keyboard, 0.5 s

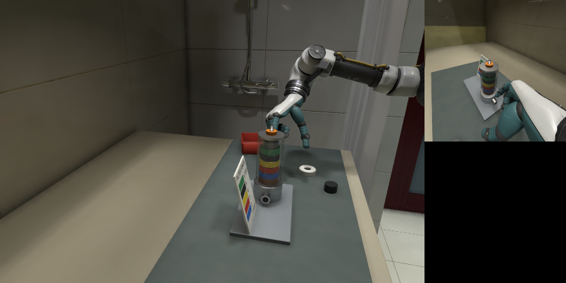R 194 294 718, 17 85 -50, -93 -3 -36, 50, tips 15 2 124, 15 91 125, 6 43 74, -10 41 65, -22 40 59. Base. Camera 410, 0 37 93, 100 1 0

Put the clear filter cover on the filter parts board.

> a58 r54 s18 k16 e6 l6 ring 0 -1 1 little 0 -1 0
